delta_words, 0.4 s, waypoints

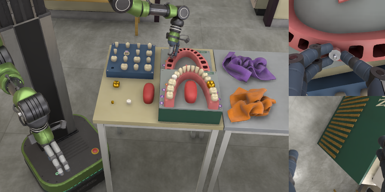R -290 940 610, 33 85 -41, 53 -53 -67, 126, tips 0 -75 146, 12 74 147, -12 74 147. L 165 1095 1408, 1 100 1, -41 1 -91, 10, tips 0 13 145, 12 -15 146, -12 -12 146. Base. Camera 1153, 1 71 70, 100 -1 0

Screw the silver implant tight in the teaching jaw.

R right 0 tipaway 0 L up 1 away 1 cw 56 close 10t500482491i500515494m500512495 B500500500
